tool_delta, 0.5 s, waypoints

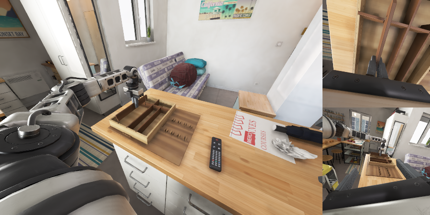R 324 187 128, -82 7 57, 50 -42 76, 110. L -161 381 581, 0 100 0, 87 0 -49, 5. Base. Camera 471, 0 56 83, 100 0 0

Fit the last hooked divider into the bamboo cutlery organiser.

R500500500500500500500 L501500506500500500495 B499500500
